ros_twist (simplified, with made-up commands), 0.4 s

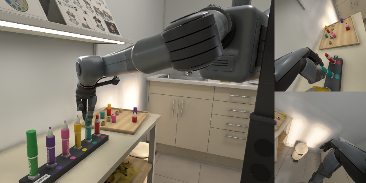R 379 -424 282, 0 -1 -100, 100 -1 0, 96, tips 17 -13 122, 29 106 123, 6 107 125, -18 107 121. L 393 437 118, -1 1 -100, -93 36 2, 16, tips 17 -30 123, 25 -63 124, 6 -62 124, -13 -41 58. Base. Camera -230 814 358, 69 -70 -18, -71 -71 4

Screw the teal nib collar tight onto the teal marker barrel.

right_twist: {linear: {x: 0.000, y: 0.000, z: 0.000}, angular: {x: 0.00, y: 0.00, z: 0.00}}
right_gripper: {position: 0.096}
right_thumb: {thumb_x: 0.000, thumb_y: 0.000, thumb_z: 0.000}
right_index: {index_x: 0.000, index_y: 0.000, index_z: 0.000}
right_middle: {middle_x: 0.000, middle_y: 0.000, middle_z: 0.000}
right_ring: {ring_x: 0.000, ring_y: 0.000, ring_z: 0.000}
left_twist: {linear: {x: -0.001, y: 0.001, z: -0.001}, angular: {x: -0.02, y: -0.02, z: -1.94}}
left_gripper: {position: 0.002}
left_thumb: {thumb_x: 0.000, thumb_y: 0.000, thumb_z: 0.000}
left_index: {index_x: 0.000, index_y: 0.000, index_z: 0.000}
left_middle: {middle_x: 0.000, middle_y: 0.000, middle_z: 0.000}
left_ring: {ring_x: 0.000, ring_y: 0.000, ring_z: 0.000}
cmd_vel: {linear: {x: 0.000, y: 0.000}, angular: {z: 0.000}}
